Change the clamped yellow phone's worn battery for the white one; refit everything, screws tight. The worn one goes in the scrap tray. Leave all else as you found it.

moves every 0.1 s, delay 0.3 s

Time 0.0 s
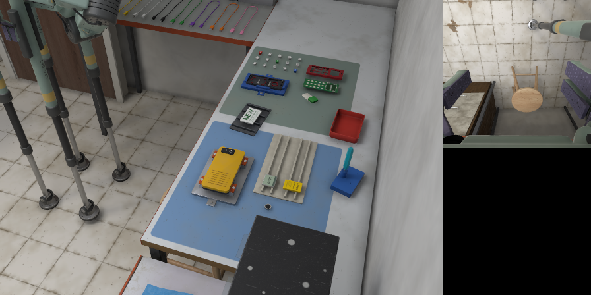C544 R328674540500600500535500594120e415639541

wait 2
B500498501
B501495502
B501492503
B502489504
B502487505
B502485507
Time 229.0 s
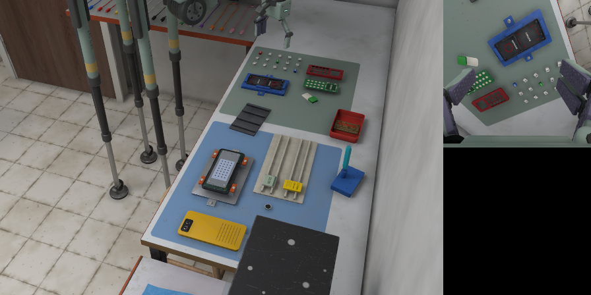C544 R540687578499600500434500575110e538647665

R500500500 B447482500
B455485500
B467489500
B481493500
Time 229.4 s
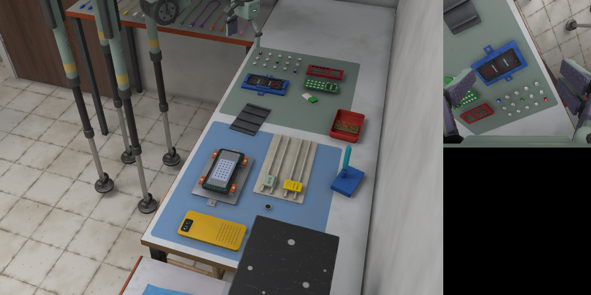C544 R511687578500600500434500575110e507647665

hold
B501499500
B501497501
B499494502
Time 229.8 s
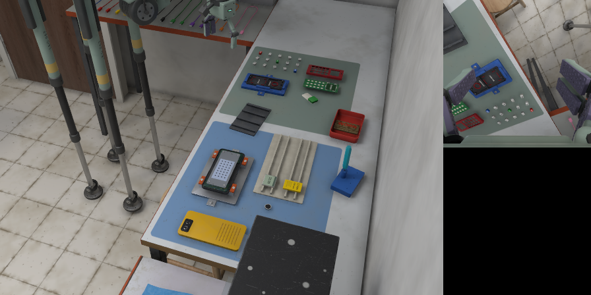C544 R498687577500600500434500575110e497647665

B498491503
B497489504
B497487505
B497485505
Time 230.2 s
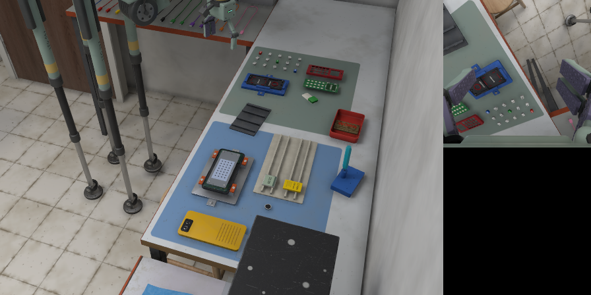C544 R499687577500600500434500575110e497647664

B497483506
B496481506
B495479507
B495476508
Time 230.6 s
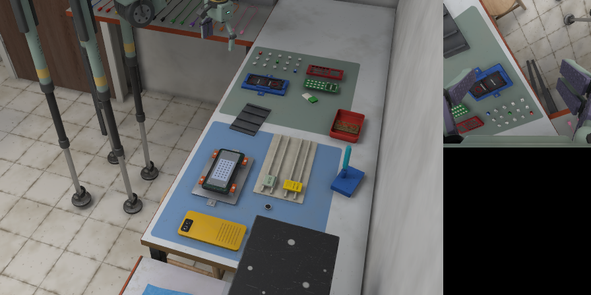C544 R496687573500600500433500574110e493647660

B495474509
B495472510
B495471510
B494469511
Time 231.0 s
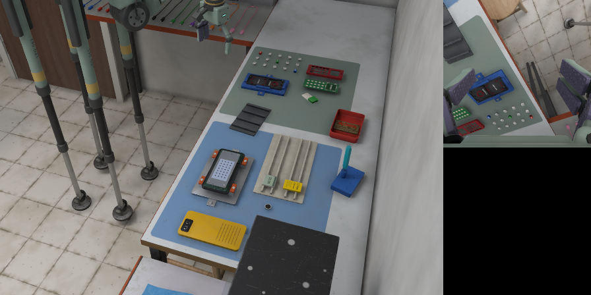C544 R493687568500600500431500573110e487647654

B494468511
B494465512
B493464512
B493462513
